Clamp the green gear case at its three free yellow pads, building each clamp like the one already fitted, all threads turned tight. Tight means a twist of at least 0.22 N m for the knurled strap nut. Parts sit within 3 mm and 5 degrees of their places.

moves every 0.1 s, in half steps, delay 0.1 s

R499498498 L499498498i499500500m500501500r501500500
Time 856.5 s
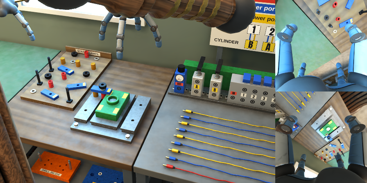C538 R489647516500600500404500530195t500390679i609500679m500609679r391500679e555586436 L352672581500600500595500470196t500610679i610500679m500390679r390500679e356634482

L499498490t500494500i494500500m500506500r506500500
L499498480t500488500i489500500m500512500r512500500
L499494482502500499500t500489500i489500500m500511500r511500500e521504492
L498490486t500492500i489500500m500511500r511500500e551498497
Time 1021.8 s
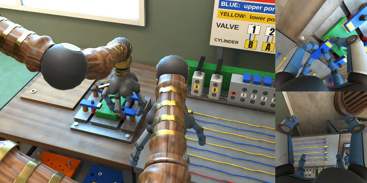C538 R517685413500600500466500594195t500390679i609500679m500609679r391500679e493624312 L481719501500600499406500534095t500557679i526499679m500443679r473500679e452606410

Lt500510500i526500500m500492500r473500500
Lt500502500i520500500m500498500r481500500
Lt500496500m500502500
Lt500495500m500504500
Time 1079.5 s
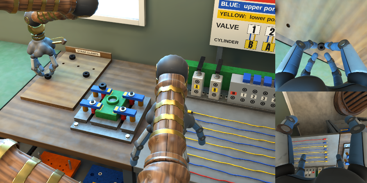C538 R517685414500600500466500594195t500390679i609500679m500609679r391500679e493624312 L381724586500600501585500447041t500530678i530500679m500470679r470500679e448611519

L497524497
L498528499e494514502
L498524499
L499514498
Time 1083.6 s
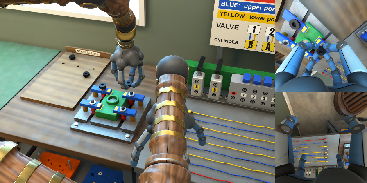C538 R517685413500600500466500594195t500390679i609500679m500609679r391500679e493624312 L486705526499600501538500592028t500524677i523500678m500477678r476500678e467570445

L502520499
hold
hold
L498496501499500498500
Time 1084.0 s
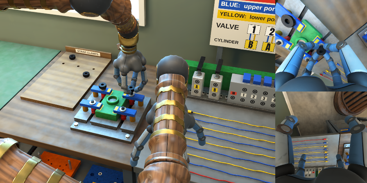C538 R517685413500600500466500594195t500390679i609500679m500609679r391500679e493624312 L487709525500600500537500593028t500524677i523500678m500477678r477500678e467576444

hold
hold
L496500501
hold
L495500503
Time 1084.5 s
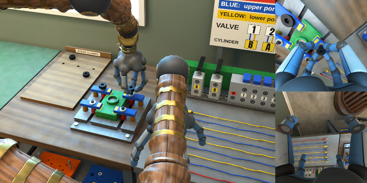C538 R517685413500600500466500594195t500390679i609500679m500609679r391500679e493624312 L487709525500600500537500593028t500524677i523500678m500477678r477500678e467575444

L495500503
hold
L496498501
hold
hold
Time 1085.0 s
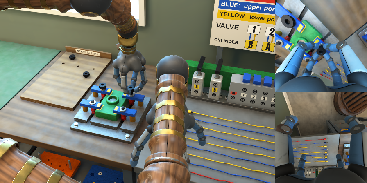C538 R517685413500600500466500594195t500390679i609500679m500609679r391500679e493624312 L487709525500600500537500593028t500524677i523500678m500477678r477500678e467576444

L499502502
L501506502
L501510502
L501510502
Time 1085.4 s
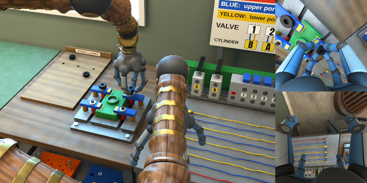C538 R517685413500600500466500594195t500390679i609500679m500609679r391500679e493624312 L487710525500600500537500593028t500524677i523500678m500477678r477500678e467576444

L499510502
L496508501
L496504501
hold
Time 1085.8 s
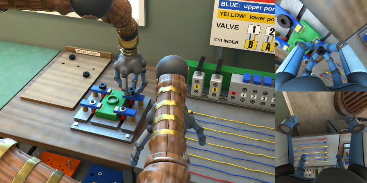C538 R517685413500600500466500594195t500390679i609500679m500609679r391500679e493623312 L487712526500600500537500593028t500524677i523500678m500477678r477500678e467578445

hold
L496504501500516500500
L496506501500536500500
L496506501500562500500e493558475
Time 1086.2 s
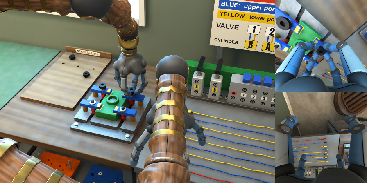C538 R517685413500600500466500594195t500390679i609500679m500609679r391500679e493624312 L487712526500600500545500589028t500524677i523500678m500477678r477500678e467578445

L496506501500584500500e485600450
L498506501500594500500e482594457
L498506501500596500500
L496506501500596500500
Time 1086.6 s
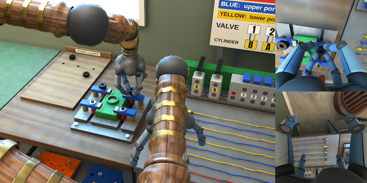C538 R517685413500600500466500594195t500390679i609500679m500609679r391500679e493624312 L487712526500600501588500547027t500524677i523500678m500477678r477500678e465592436

L496506501500596500500e495526497
L496506501500596500500
L496506501500596500500
L496506499500596500500e496524501
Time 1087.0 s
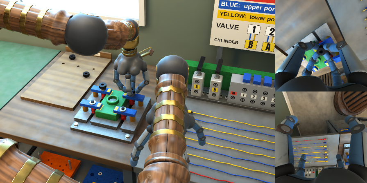C538 R517685413500600500466500594195t500390679i609500679m500609679r391500679e493624312 L487712526500600501597500477027t500524677i523500678m500477678r477500678e463598434

L496506501500596500500
L496506501498594501500
L496504499498594501500
L496504501500596500500e491532498
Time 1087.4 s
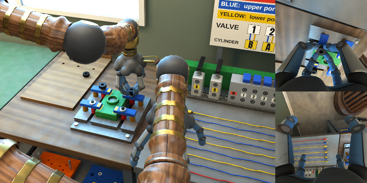C538 R517685413500600500466500594195t500390679i609500679m500609679r391500679e493624312 L487712526500600500559500419027t500524677i523500678m500477678r477500678e462603432

L496504501500598500500
L496504499500600500500e492530500
L496504499500600500500
L496504501500600500500e490534501
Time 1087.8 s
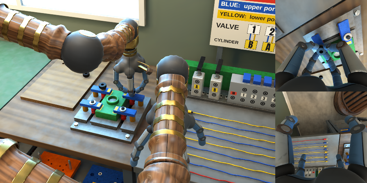C538 R517685413500600500466500594195t500390679i609500679m500609679r391500679e493624312 L487712526501600500489501401027t500524677i523500678m500477678r477500678e460608430

L496504501500600500500
L496504501500600500500e488536501
L496504501500600500500
L496504501500600500500e484542502
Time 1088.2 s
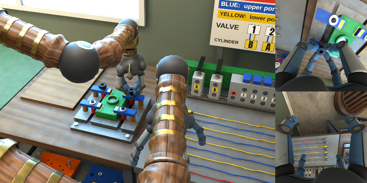C538 R517685413500600500466500594195t500390679i609500679m500609679r391500679e493624312 L488712526501600500424501435027t500524677i523500678m500477678r477500678e457615429

L496504499500600500500e484540502
L496504501501602502500
L496504501500602500500e483542505
L496504501500600500500
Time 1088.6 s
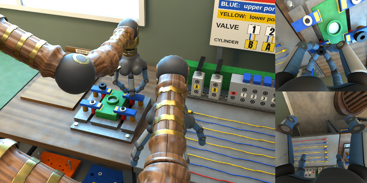C538 R517685413500600500466500594195t500390679i609500679m500609679r391500679e493624312 L488712526500600500400500505027t500524677i523500678m500477678r477500678e453624428

L496504501500600500500e479544508
L496504501500602500500
L496504501500604500500e476546511
L496504501500606500500
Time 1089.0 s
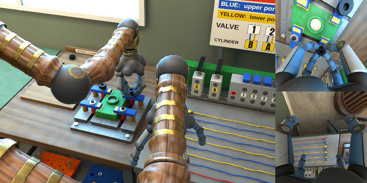C538 R517685413500600500466500594195t500390679i609500679m500609679r391500679e493623312 L488712526500600500431500572027t500524677i523500678m500477678r477501678e448633429

L496504501500592500500e478540512
L496504501500554500500
hold
hold
